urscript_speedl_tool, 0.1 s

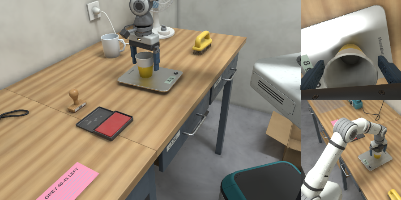R -43 406 859, -1 100 0, -77 -1 63, 98. Camera 472, -3 56 83, 100 6 0

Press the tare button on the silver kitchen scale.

speedl(in_tool([-0.006, -0.005, -0.110, 0.00, 0.00, 0.00]), a=5)
rq_move(27)
